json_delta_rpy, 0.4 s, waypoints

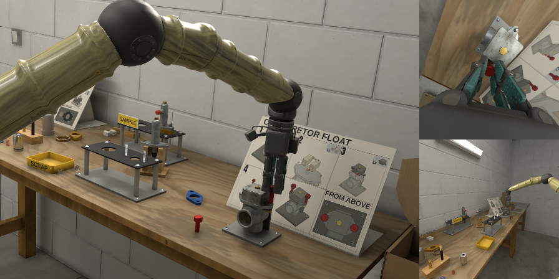R 939 -252 158, 1 -1 -100, 78 62 0, 18. Base. Camera 112 -1135 595, 55 79 -27, 83 -55 9

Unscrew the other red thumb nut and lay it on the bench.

{"arm": {"position": {"x": 0.5, "y": 0.4, "z": 0.7}, "rotation": {"roll": -0.1, "pitch": 0.0, "yaw": 51.2}, "grip": 0.09}}
